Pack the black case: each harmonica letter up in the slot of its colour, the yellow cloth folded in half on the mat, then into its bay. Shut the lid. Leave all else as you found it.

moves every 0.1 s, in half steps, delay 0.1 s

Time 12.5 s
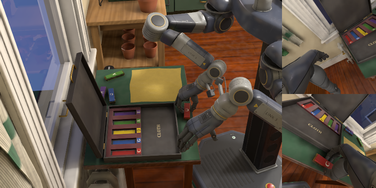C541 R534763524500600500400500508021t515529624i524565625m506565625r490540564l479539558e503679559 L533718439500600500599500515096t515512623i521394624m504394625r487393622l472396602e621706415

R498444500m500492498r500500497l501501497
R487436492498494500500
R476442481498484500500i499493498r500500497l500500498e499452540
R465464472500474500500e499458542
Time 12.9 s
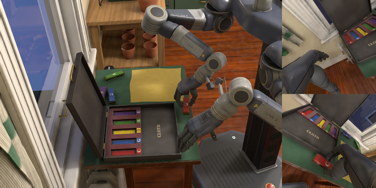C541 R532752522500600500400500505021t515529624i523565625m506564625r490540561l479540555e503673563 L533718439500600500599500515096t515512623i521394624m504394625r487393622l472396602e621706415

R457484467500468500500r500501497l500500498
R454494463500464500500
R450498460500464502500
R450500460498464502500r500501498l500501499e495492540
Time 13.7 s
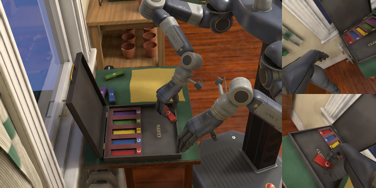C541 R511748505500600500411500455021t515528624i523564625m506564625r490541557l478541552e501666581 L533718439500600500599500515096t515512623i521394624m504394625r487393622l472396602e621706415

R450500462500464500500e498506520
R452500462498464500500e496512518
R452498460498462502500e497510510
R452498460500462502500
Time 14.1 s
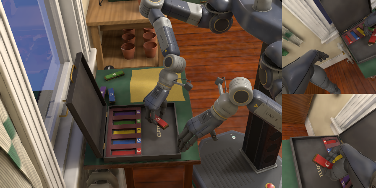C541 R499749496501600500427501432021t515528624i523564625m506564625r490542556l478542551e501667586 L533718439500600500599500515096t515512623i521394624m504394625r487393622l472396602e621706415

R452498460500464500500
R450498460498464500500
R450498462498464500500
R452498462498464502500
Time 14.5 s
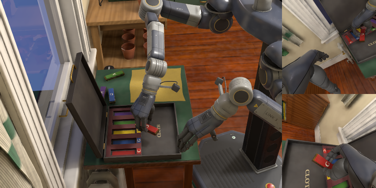C541 R488749487501600500448501415021t515528624i523564625m506564625r490542556l478542551e499671585 L533718439500600500599500515096t515512623i521394624m504394625r487393622l472396602e621706415

R452498462500464502500
R450498462500462502500e495556469
R450498460500462502500e499558454
R452500462500464502500e504556444
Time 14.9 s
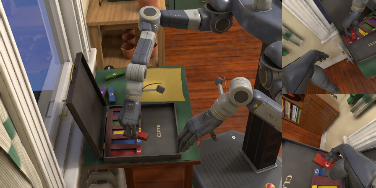C541 R477748478501600500473500404021t515528624i523564625m506564625r490542556l478542551e498682580 L533718439500600500599500515096t515512623i521394624m504394625r487393622l472396602e621706415

R456502465500464502500e511548435
R461504471498468502500e514536429
R468510478498476502500
R481526490500488502500
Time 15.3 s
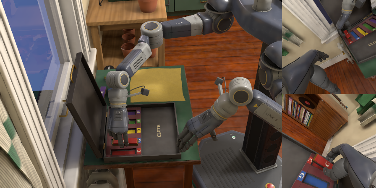C541 R468749470501600500498500400020t515528624i523564625m506564625r490542556l478542551e500692567 L533718439500600500599500515096t515512623i521394624m504394625r487393622l472396602e621705415

R494536497
R498522500
hold
hold
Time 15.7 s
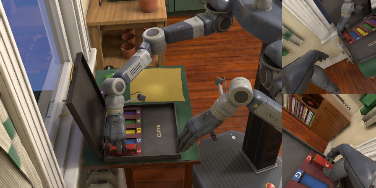C541 R466755469500600500501500400020t515528624i523564625m506564625r490542556l478542551e502697561 L533718439500600500599500515096t515512623i521394624m504394625r487393622l472396602e621705415

Ri500495499m499493497r500501500
hold
hold
hold
R502496504
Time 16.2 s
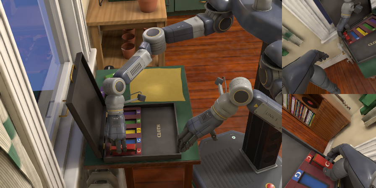C541 R466755469500600500501500400021t516529624i524564625m506564625r490543556l478542551e502697561 L533718439500600500599500515096t515512623i521394624m504394625r487393622l472396602e621705415

hold
hold
hold
R502508502500496500500
R502518502500492500500
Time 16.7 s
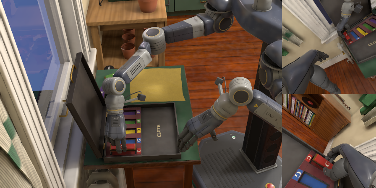C541 R466755469500600500501500400021t516529624i524564625m506564625r490543556l478542551e502697562 L533718439500600500599500515096t515512623i521394624m504394625r487393622l472396602e621705415

R502518502
R502514502
R502510502
R502510502
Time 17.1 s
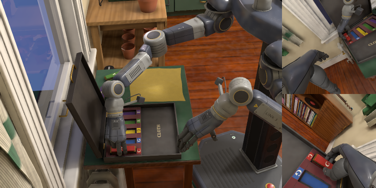C541 R466759469500600500504500400021t516529624i524564625m506564625r490543556l478542551e503699560 L533718439500600500599500515096t515512623i521394624m504394625r487393622l472396602e621705415

hold
R502502504
hold
Rt499512497m500493497
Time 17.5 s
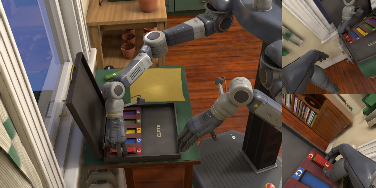C541 R466760469500600500504500400020t516528624i524564625m505563625r490543556l478542551e503700559 L533718439500600500599500515096t515512623i521394624m504394625r487393622l472396602e621705415

Rt499509498i499496499m500495498
Rt500503499i500499499m500498499
Rt501500500i500501500m500501500
Rt501498500i500503500m500503500
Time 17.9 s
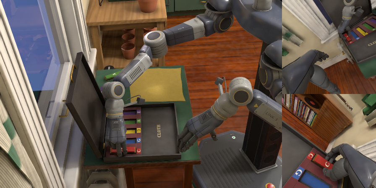C541 R465760469500600500504500400022t515527624i524564625m506563625r490543556l478542551e503700560 L533718439500600500599500515096t515512623i521394624m504394625r487393622l472396602e621705415

Rt500498500i500503501m500504501
Ri500503500
hold
Rt500501500m500504501
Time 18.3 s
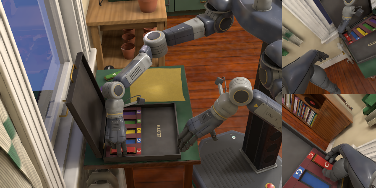C541 R465760469500600500504500400026t516525624i524568625m506564624r490543556l478542551e503700560 L533718439500600500599500515096t515512623i521394624m504394625r487393622l472396602e621705415

R502496502
R504472504m500505501
R503444510
R501444530500512500500r500499502l500499503e480464548
R500462552500524500500t499499500r500498506e475464578
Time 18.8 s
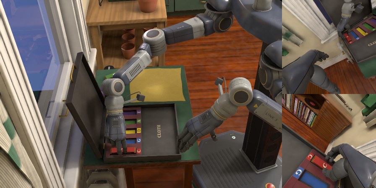C541 R466754470500600500504500400028t516526624i524568625m506568625r490543556l478542551e502697562 L533718439500600500599500515096t515512623i521394624m504394625r487393622l472396602e621705415

R498482568500532500500m501500500r500499505l501498506
R500494574500536500500
R501498577498538500500r500500502l500500503
R503498577498538498500r500500502l500500502e499460578
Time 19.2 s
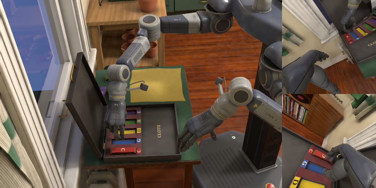C541 R465749483500600500482500402029t515525624i524568625m506569625r490541562l479539556e497690581 L533718439500600500599500515096t515512623i521394624m504394625r487393622l472396602e621706415

R503498579500538498500r500500502l500500502
R501500579500538500500r500500502
R501500579500538500500
R501498577500538498500r500499501l501500501e517452548
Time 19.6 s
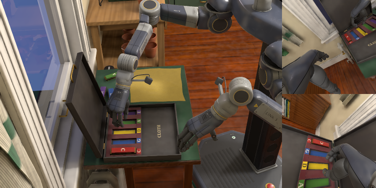C541 R465749500499600500455499411029t515525624i524568625m507569625r490541564l478539559e499680597 L533718439500600500599500515096t515512623i521394624m504394625r487393622l472396602e621706415

R501498577500538498500r500499501e519450542
R499500576500538498500
R499500578500538500500r500500501
R499500578500538500500r500500501e519488544
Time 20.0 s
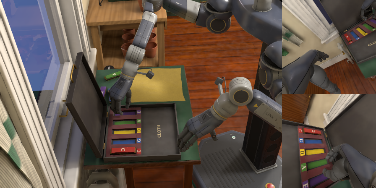C541 R465749517500600500431500427029t515525624i524568625m507569625r490540565l479539559e503670608 L533718439500600500599500515096t515512623i521394624m504394625r487393622l472396602e621706415

R493498576500538498500e516514552
R486498573500538498500e514534554
R471500577500538500500
R459500580502538500500
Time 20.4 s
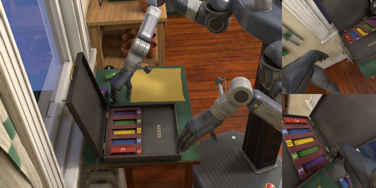C541 R464749533500600499413500450029t515525624i524568625m507569625r490540566l479539560e507672619 L533718439500600500599500515096t515512623i521394624m504394625r487393622l472396602e621706415

R449498579502536500500
R446498572500534500500
R455500559500528500500
R469500541500522500500e503522512
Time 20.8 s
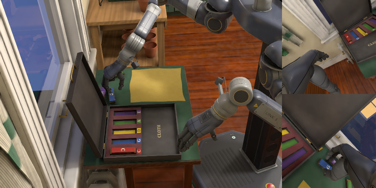C541 R453749550500600500403500476029t515525624i524568625m507569625r490540566l479539560e510674626 L533718439500600500599500515096t515512623i521394624m504394625r487393622l472396602e621706415

R486498521e499520506
R497498508
hold
hold
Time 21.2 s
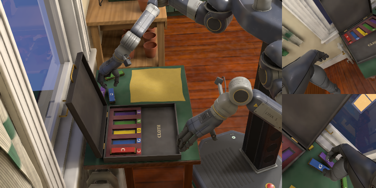C541 R449749556500600499401500486029t515525624i524568625m507569625r490540566l479539560e511677628 L533718440500600500599500515096t515512623i521394624m504394625r487393622l472396602e621706415

hold
hold
R502500498
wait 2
R500500500
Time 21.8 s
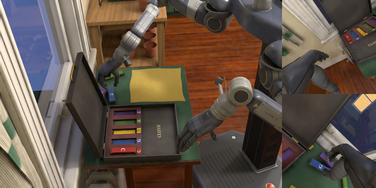C541 R449749556500600500401500485029t515525624i524568625m507569625r490540566l479539560e511677628 L533718439500600500599500515096t515512623i521394624m504394625r487393622l472396602e621706415

hold
hold
R504522500t500498500i500503500m500502500
R504544500
R504550500500502500500
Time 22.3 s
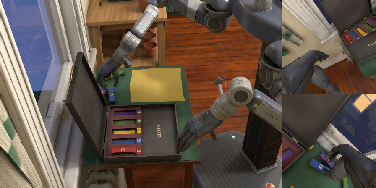C541 R449751556500600500401500485029t515524624i524569625m507569625r490540566l479539560e510678628 L533718439500600500599500515096t515512623i521394624m504394625r487393622l472396602e621706415

R502544502e493524493
R502534502e495516493
R502526502
R502514500
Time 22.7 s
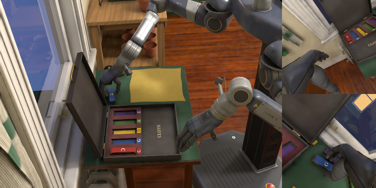C541 R449761556500600500401500486033t515523624i524571625m507571625r490540566l479539560e509683627 L533718439500600500599500515096t515512623i521394624m504394625r487393622l472396602e621706415

hold
Rm500503501
hold
Rt500505500i500496500m500498501
Rm500496501
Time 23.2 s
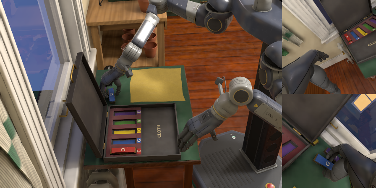C541 R449763556499600500401499486032t515523624i524571625m506569625r490540566l479539560e509685626 L533718439500600500599500515096t515512623i521394624m504394625r487393622l472396602e621706415

Rt500505500i500496500
Rt500504500i500496500m500501500
Rt500501500i500496500
Rt500499500i500495500
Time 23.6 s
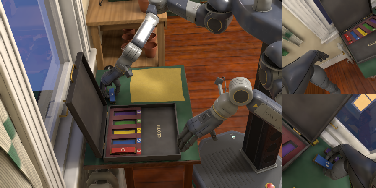C541 R449763556499600500401499486024t515528624i524567625m506566626r490540566l479539560e509685626 L533718439500600500599500515096t515512623i521394624m504394625r487393622l472396602e621706415

Rt500503499i499499500m500497500
Rt501510498i499497499m500495499r500500498l500500498
Rt501515496i499495498m500493498r500500497
Ri499494498l501500497
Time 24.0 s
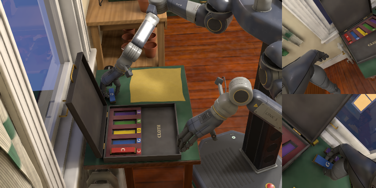C541 R449763556499600500401499486022t515528624i524565626m507566625r490540566l479539559e509685626 L533718439500600500599500515096t515512623i521394624m504394625r487393622l472396602e621706415

R502498502t501514496i499493498m499493498r500500497
R502472502r500500497l501501497
R504442498500498500500
R512432485500490500500r500500497l500500498e506456501
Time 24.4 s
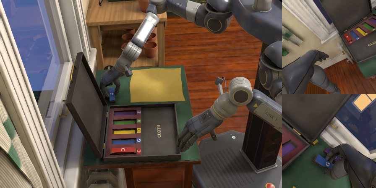C541 R449761556500600500401500486020t515530624i523565625m506565625r490540562l479540556e509684627 L533718439500600500599500515096t515512623i521394624m504394625r487393622l472396602e621706415

R521440470500482500500l500500498
R530462451500474500500r500501497l500500498
R535486442500466500500
R537496438500462500500r500501498l500501498e490502485
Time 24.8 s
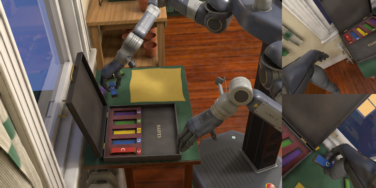C541 R453749549500600500404500474020t515530624i523565625m506565625r490540559l479540553e510676626 L533718439500600500599500515096t515512623i521394624m504394625r487393622l472396602e621706415

R537498438500464500500e487498476
R539498436500464500500
R539500436498462500500r500501499l500501499
R539500436498462500500
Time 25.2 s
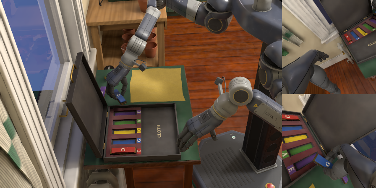C541 R461748535500600500415500448020t515530624i523565625m506565625r490541557l478541552e507677622 L533718439500600500599500515096t515512623i521394624m504394625r487393622l472396602e621706415

R535498436500464500500e484504468
R529498437500464500500r499501499
R519498438500464500500
R509498437500462500500
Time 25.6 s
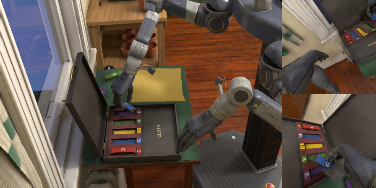C541 R468748521500600500433500426020t515530624i523565625m506565625r490542556l478542551e504679615 L533718439500600500599500515096t515512623i521394624m504394625r487393622l472396602e621706415

R499498436498462500500
R495500437498464500500e484534450
R495500437500464500500e486530444
R495498437500462500500e487530436
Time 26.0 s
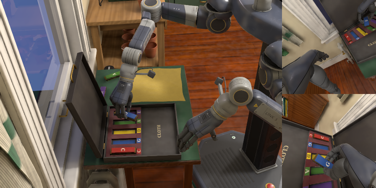C541 R468749506501600500456500410020t515530624i523565625m506565625r490543556l478542551e500685605 L533718439500600500599500515096t515512623i521394624m504394625r487393622l472396602e621706415

R495498437500462502500
R493498439500462502500
R495500441500464502500
R495504451498470502500
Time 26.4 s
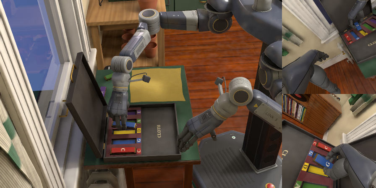C541 R467749492501600500483501401020t515530624i523565625m506565625r490543556l478542551e497692590 L533718439500600500599500515096t515512623i521394624m504394625r487393622l472396602e621706415

R498512464498476502500
R498524480500486500500
R501534492500496500500
R500522500
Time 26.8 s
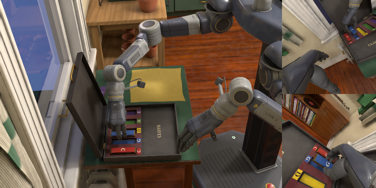C541 R466752483501600500501500400020t515530624i523565625m506565625r490543556l478542551e498698577 L533718439500600500599500515096t515512623i521394624m504394625r487393622l472396602e621706415

R500506502
R502498502
hold
R502500504
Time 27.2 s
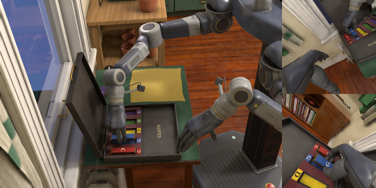C541 R466755483500600500501500400020t515530624i523565625m506565625r490543556l478542551e499699577 L533718439500600500599500515096t515512623i521394624m504394625r487393622l472396602e621706415

R501508506500498500500
R503516506500496500500
R504516504e502506498
R504512502e500502496
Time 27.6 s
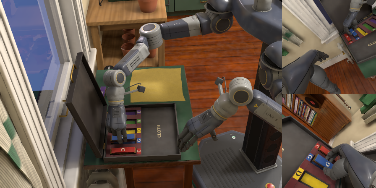C541 R466757483500600500502500400020t515530624i523565625m506565625r490543556l478542551e499701577 L533718439500600500599500515096t515512623i521394624m504394625r487393622l472396602e621706415

R502510502t500513496e501506494
R502512502e502508496
hold
hold
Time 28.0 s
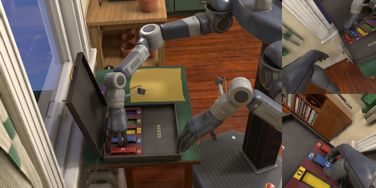C541 R466760483500600500503500400020t515530624i523565625m506565625r490543556l478542551e499702577 L533718439500600500599500515096t515512623i521394624m504394625r487393622l472396602e621706415

hold
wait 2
R502498504
hold
hold
